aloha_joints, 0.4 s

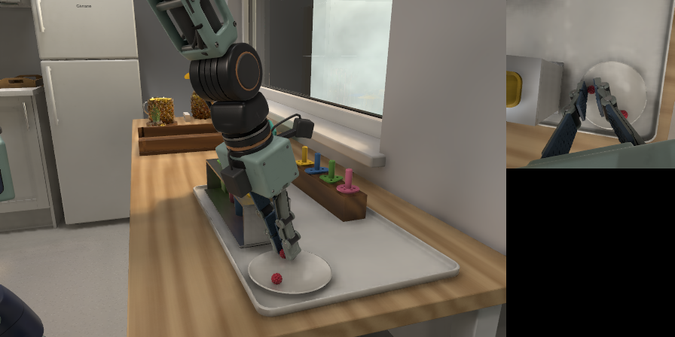R joints 78 49 41 121 109 -13 15, 430 -268 36, 37 2 -93, 5 -100 0, 15. Torso joints 386. Camera 64 -686 323, 57 77 -29, 81 -59 -1
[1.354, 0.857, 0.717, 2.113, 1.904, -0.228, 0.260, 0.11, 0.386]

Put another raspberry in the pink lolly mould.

[1.442, 0.818, 0.854, 2.133, 2.004, -0.319, 0.181, 0.10, 0.386]
